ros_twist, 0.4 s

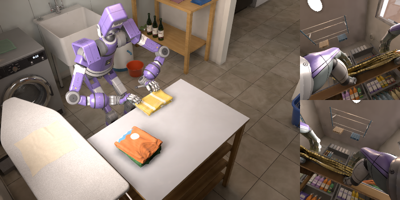R 487 -89 836, 92 30 -25, 27 0 96, 44, tips 15 17 124, 21 76 125, 4 76 125, -12 77 122. L 486 64 837, 91 -32 -25, -26 0 -96, 44, tips 15 -17 124, 21 -75 125, 4 -76 125, -13 -77 122. Base. Camera 1569 -947 2102, -55 49 -67, 69 73 -3

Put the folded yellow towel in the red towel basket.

right_twist: {linear: {x: 0.000, y: 0.001, z: 0.049}, angular: {x: 0.00, y: 0.00, z: 0.00}}
right_gripper: {position: 0.044}
right_thumb: {thumb_x: 0.000, thumb_y: 0.000, thumb_z: 0.000}
right_index: {index_x: 0.000, index_y: 0.000, index_z: 0.000}
right_middle: {middle_x: 0.000, middle_y: 0.000, middle_z: 0.000}
right_ring: {ring_x: 0.000, ring_y: 0.000, ring_z: 0.000}
left_twist: {linear: {x: 0.002, y: -0.001, z: 0.048}, angular: {x: 0.00, y: 0.00, z: 0.00}}
left_gripper: {position: 0.044}
left_thumb: {thumb_x: 0.000, thumb_y: 0.000, thumb_z: 0.000}
left_index: {index_x: 0.000, index_y: 0.000, index_z: 0.000}
left_middle: {middle_x: 0.000, middle_y: 0.000, middle_z: 0.000}
left_ring: {ring_x: 0.000, ring_y: 0.000, ring_z: 0.000}
cmd_vel: {linear: {x: 0.000, y: 0.000}, angular: {z: 0.000}}
